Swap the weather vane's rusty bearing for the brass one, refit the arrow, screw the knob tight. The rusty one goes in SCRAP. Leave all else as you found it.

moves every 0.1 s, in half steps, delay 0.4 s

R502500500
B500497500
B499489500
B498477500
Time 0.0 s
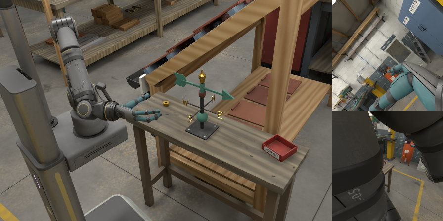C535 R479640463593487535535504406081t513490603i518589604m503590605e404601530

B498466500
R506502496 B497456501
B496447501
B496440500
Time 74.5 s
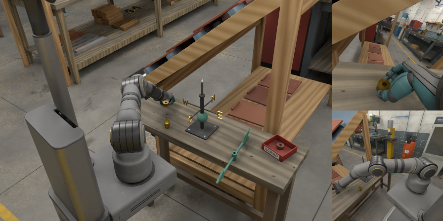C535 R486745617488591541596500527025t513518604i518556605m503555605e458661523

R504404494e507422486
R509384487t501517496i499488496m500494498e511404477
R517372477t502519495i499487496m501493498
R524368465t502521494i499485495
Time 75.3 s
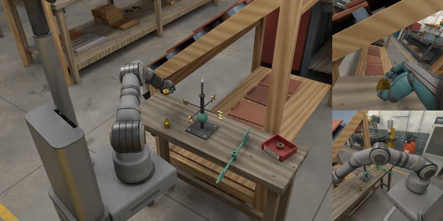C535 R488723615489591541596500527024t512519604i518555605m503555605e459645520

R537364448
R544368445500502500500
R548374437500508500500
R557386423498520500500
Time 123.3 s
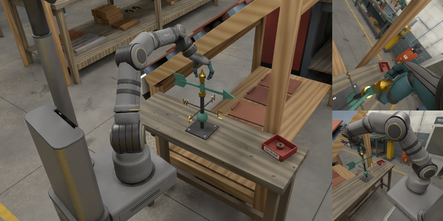C535 R529674561500600500596500473040t512513604i518565605m504565605e463618502

R504496500502380500500
R506496500502384500500
R504498500502382500500
R504498502504376500500
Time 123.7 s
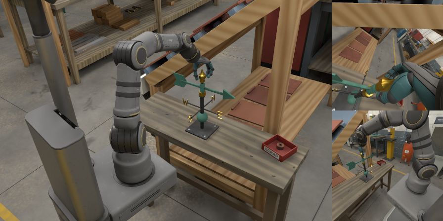C535 R529675561499600499586501551039t512513604i517565605m504565605e465607485

R504496504504370502500
R502496504504364504500t500503500i500497500m500496500
R502498502504360504500t500505500i500495500m500495500
R502498500504370504500m500495500
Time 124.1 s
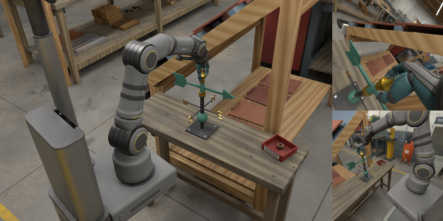C535 R529675561500600498542502591039t512513604i517565605m504565605e473606478

R502500498502410504500t500505500i500496500m500495500
Rt500499500i500496500m500495500
Ri500496500m500495500
R500498498500496500500i500496500m500495500
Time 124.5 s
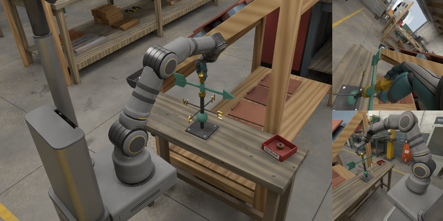C535 R529674562501600499458501591032t512516605i517562605m504561605e488613482

Rt500501500i501500500m500499500
R502500498500512500500t501510499i500495499m500497499
R502500498500550500500t502519495i500490497m500495497
R502500498500592500500t502520495i499488497m500493497
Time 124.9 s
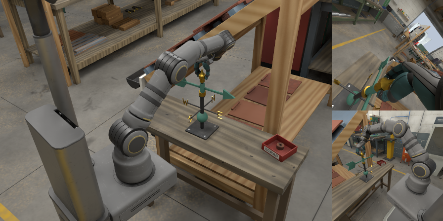C535 R529674562500600500433500574028t512517605i517558605m504556606e496622487

R502498496500624500500t502514496i499491497m500495498
R502498496500636500500t502517496i499488497m500494498
R502500496502634500500t502519495i500487496m501493498
R502500496500628500500t503522493i500485495m501492497
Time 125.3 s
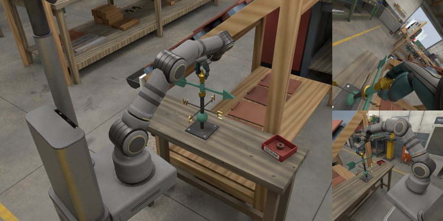C535 R529675562500600500445500583023t512520604i518557605m503554605e494620486

R500500496500620500500
R500500498500616500500
R500500498500616498500i498485495
R500500500500622498500
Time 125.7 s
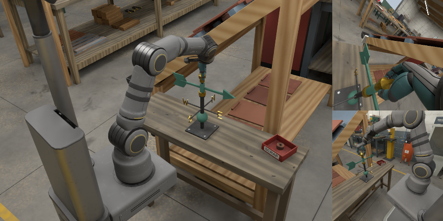C535 R529675562500600499518501598022t512521604i518557605m503554605e480608479

R500500500500630496500
R502498500498636496500e463538586
R502498500498640496500
R502498500498642496500
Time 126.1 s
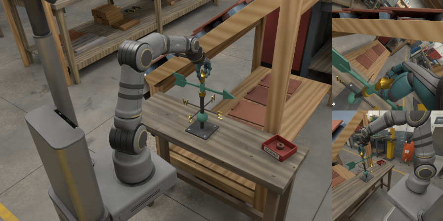C535 R529675561498600500576502565022t512521604i518557605m504554605e469606480

R500498500498640498500
R500498500498634498500t505523493m500493498
R500498500498624500500
R500500500498588500500
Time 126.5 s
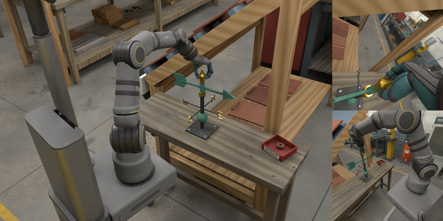C535 R529675561499600501600501493022t511520604i518556605m504553605e463611492

R500500498498548500500
Rt508523493
hold
hold
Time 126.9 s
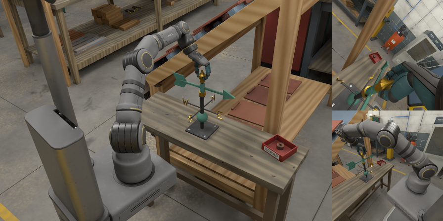C535 R529675561500600501567501426022t510520604i518556605m503554605e468627509

hold
R502500498500500500500
hold
hold
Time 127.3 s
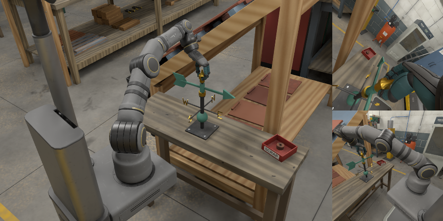C535 R528675561500600500557500418022t512520604i518556605m503553605e472634513

hold
R504498500t503516496i500491497m500496498
R504498500498498502500t501504500i500498500m500499500
Rt500499500i500501500m500501500
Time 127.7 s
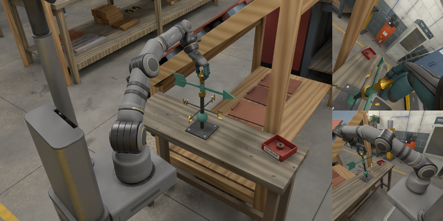C535 R528675561501600501557500418022t512520604i518556605m503553605e472634513

R504498500498490500500t500499500i500501500m500501500
R504500500500458500500t501499500i500502500m500502500
R502498500500418500500t501498500i500502500m500502500
R500498498500386500500t501495499i500507500m501509499
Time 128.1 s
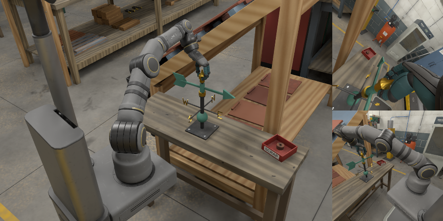C535 R529675561500600501557500418024t512518605i518557605m503553606e472634513

R500500498500370500500t501495499m501511499
R500502498500364500500t500497500i500504500m501508500
R500502500500362500500t500501500m500503500
R500500500500362500500
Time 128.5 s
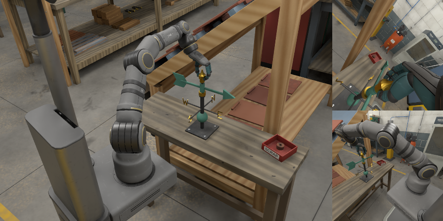C535 R529674561500600501578500437029t512516605i518559605m503557606e468628510

R500500500500364500500m500499500
R502500500502372500500
R504498500502380498500
R506498500502386498500
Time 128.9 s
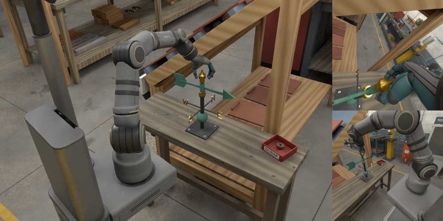C535 R529675561499600500599501511039t512513604i518564605m504565605e463611493

R504498500502386500500
R504498502504382502500i500501500
R502498504504376502500
R502496504504368502500
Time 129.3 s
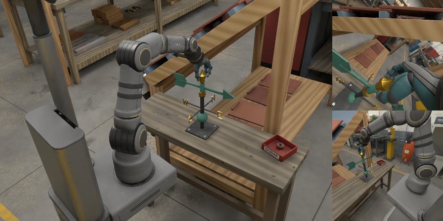C535 R529675561500600499566501575038t513514604i518564605m504565605e468606480

R502496504504362504500
R502498500502366504500t500502500i500498500m500498500
R504500498502402504500t500504500i500496500m500495500
Rt500504500i500496500
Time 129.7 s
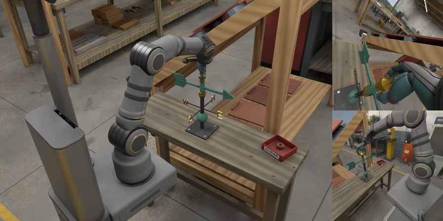C535 R529675562501600498503501600038t513514604i518565605m504565605e479608479

Rt500504500i500496500m500495500
R500500498500496500500t500503500i500496500m500495500
Rt500503500i500496500m500495500
Rt500503500i500501500m500495500
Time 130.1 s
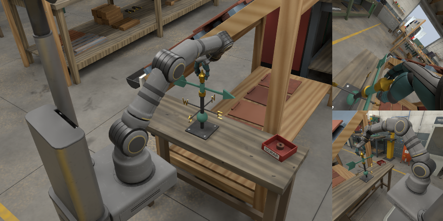C535 R529675562500600500439500579033t513516604i518562605m504561605e494619485

Rt500504499i500498499m500499499
Rt501517496i499489497m500495498
Rt503528490i499481494m500491496
hold
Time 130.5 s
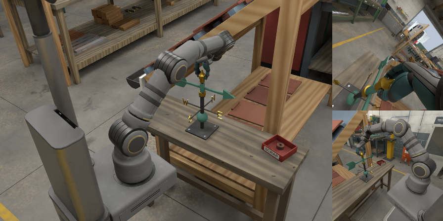C535 R529675562500600500435500576026t513519604i518559605m504556606e495621486

Rt503528489i499481494m500490496
hold
R500498500
hold
R498498502
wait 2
R500500502500544500500t503531487i500479492m501490496
R500500502500588500500t503532486i500478492
R500500500500624500500
R500500500502634500500
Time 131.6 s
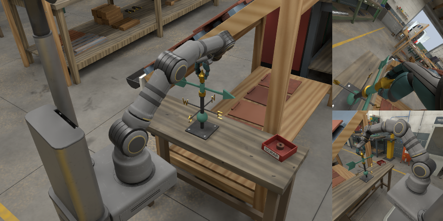C535 R529675562500600500435500576022t512522604i517557605m503554605e495621486

R502500498502634500500
R502500498502630500500
R502500498502624500500
R500500498502618500500
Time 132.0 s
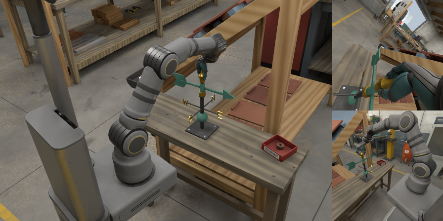C535 R529675562500600499478501598022t511521604i516556605m503554605e488613482

R500500500502616500500
R502500500500622498500
R502500498500628498500
R502500498500634496500e463538584
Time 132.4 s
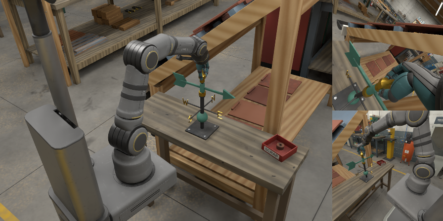C535 R529675562499600499550501587021t511522604i516557605m503554605e474606478

R502498498500630496500
R500498498498612496500
R500498498498592498500t507532486
R500500498498576498500
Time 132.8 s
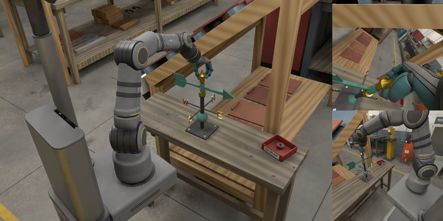C535 R529675562498600500590502543021t510522604i516557605m503555605e466607484

R500500498500570500500
R500500496500568500500
R500500496500568500500
R500498496500568500500
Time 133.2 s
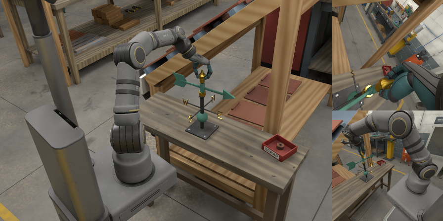C535 R529675562500600500596500472021t509522604i516557605m503555605e462615498

R500498496500562500500t512532486i500480492m500488495
R498498496500544502500
Rt515532486
hold
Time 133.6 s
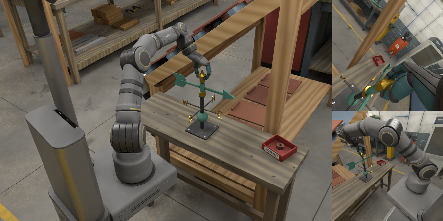C535 R529675562500600500578500437021t506522603i517556605m503555605e465624507

R498498496500502500500t516532486
R498498496500500500500
Rt517532485
hold
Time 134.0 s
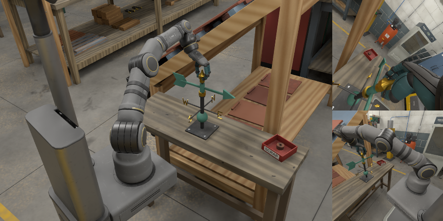C535 R529675562500600500561500421020t505523603i519555605m503555605e471633512

Rt518532485
hold
Rt515529488i497482493m501489496
Rt508514497i498492498m500495499
Rt499500500i500501500m499500500
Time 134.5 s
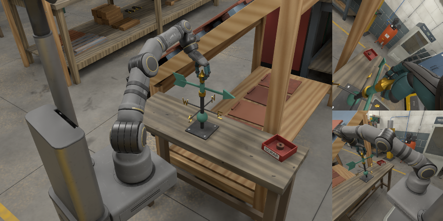C535 R528675561500600500561500421020t506523603i520555605m503555605e471633512

Rt500499500m500501500
Rt500499500i500501500m500502500
Rt501498500i500501500m500502500
R502500498500502500500t501497500i500503500m500504500
Rt504490500i499511500m500509500
R502498498500500500500t505496501i498508500m501507500
R502482498500490500500t505496501i498506500
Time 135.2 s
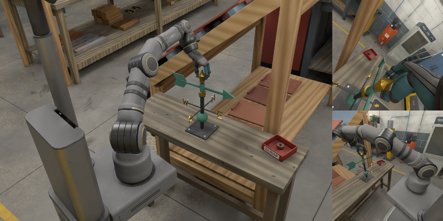C535 R528675561500600500561500421025t505520604i520558605m502557605e471633512

R500458498500480500500i499501500
R499428484506466496500t502494500i499506500m500506500
R494406462515456489500t502489500i500511500m500511500
R488402429525452482500t501486500i500514500m500514500
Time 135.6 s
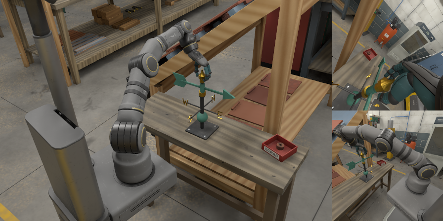C535 R528675561500600500561500421039t509514604i519567605m503565605e471633512

R482414401534454476500i500508500
R481438393536462476500
R482456401533468480500
R487472423525476484500
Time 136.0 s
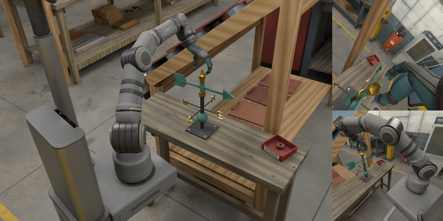C535 R528663558504600505575501434055t512506605i518575605m503573606e466623506

R491480445519484489500
R494486468510490493500
hold
hold
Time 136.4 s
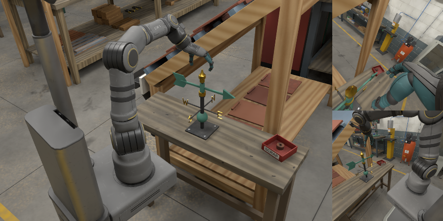C535 R525651542514595527588501452070t512498605i518581605m503580605e459603474

hold
hold
hold
hold
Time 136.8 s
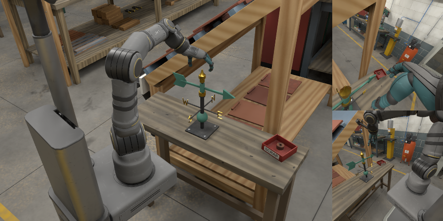C535 R524649537516593534591500458070t512498605i518581605m503580605e463601457

R504502498
hold
hold
hold
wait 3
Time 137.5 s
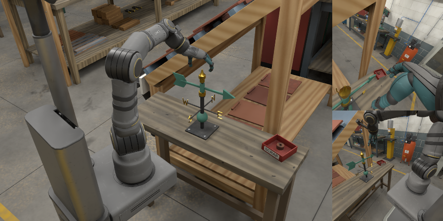C535 R524649537516593534591500458070t512498605i518581605m503580605e463601457

hold
hold
hold
hold
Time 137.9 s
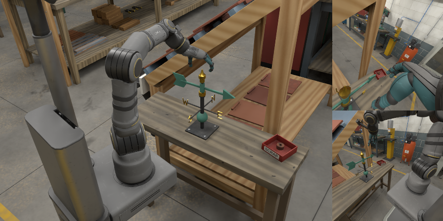C535 R525649537516593534591500458070t512498605i518581605m503580605e463601457

hold
hold
hold
hold
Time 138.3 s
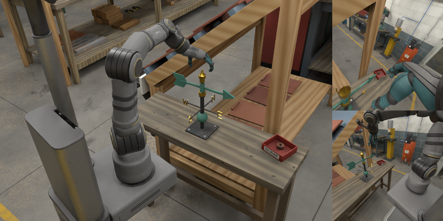C535 R525649537516593534591500458070t512498605i518581605m503580605e463601457

done
